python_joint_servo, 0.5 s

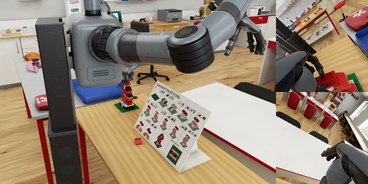R joints 61 85 -34 105 -100 80 -144, 553 -243 533, 1 0 -100, 100 0 1, 96, tips 17 -13 122, 29 106 123, 6 107 125, -18 107 121. L joints 67 95 -118 91 -56 73 15, 293 447 175, 0 0 -100, 89 46 0, 7, tips 16 -29 108, 25 -60 109, 6 -44 66, -13 -42 58. Torso joints 768. Base. Camera -75 -977 760, 27 87 -40, 96 -30 0
right.servo_j([1.066, 1.488, -0.591, 1.837, -1.742, 1.401, -2.521])
right.gripper.move(0.096)
right.move_thumb(0.017, -0.013, 0.122)
right.move_index(0.029, 0.106, 0.123)
right.move_middle(0.006, 0.107, 0.125)
right.move_ring(-0.018, 0.107, 0.121)
left.servo_j([1.174, 1.667, -2.053, 1.591, -0.983, 1.278, 0.263])
left.gripper.move(0.007)
left.move_thumb(0.016, -0.029, 0.108)
left.move_index(0.025, -0.060, 0.109)
left.move_middle(0.006, -0.044, 0.066)
left.move_ring(-0.013, -0.042, 0.058)
torso.move(0.768)
base.move(0.000, 0.000, 0.000)

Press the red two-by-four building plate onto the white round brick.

left.servo_j([1.154, 1.664, -2.054, 1.589, -0.959, 1.254, 0.255])
left.gripper.move(0.000)
left.move_thumb(0.019, -0.034, 0.106)
left.move_index(0.025, -0.056, 0.107)
left.move_ring(-0.013, -0.041, 0.059)
